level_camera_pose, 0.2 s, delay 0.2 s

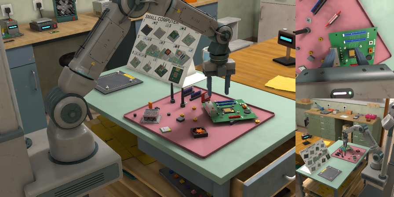R 235 542 1231, 0 100 0, 100 0 8, 54. Base. Camera 626, -2 41 91, 100 6 0
R559636558500600500600500508054 B500500500

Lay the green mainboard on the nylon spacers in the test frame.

R567642549500600500599500512054
